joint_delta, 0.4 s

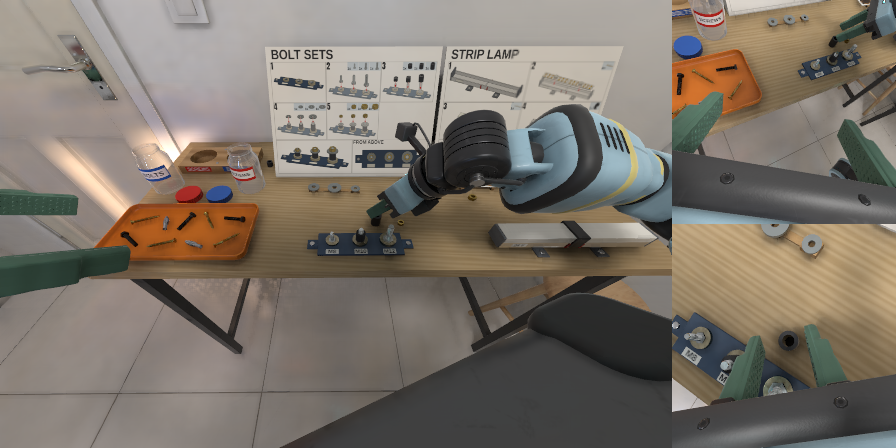R joints 112 64 -72 131 -113 73 44, 511 -229 858, 50 22 -83, 40 -92 -1, 39. L joints 99 48 -24 137 -90 88 25, 428 145 1025, 43 -64 -64, -81 -58 3, 110. Torso joints 280. Base. Head -20 48. Camera 226 -27 1178, 63 -23 -74, -34 -94 0

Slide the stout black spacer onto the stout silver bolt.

R468488484486460484501500
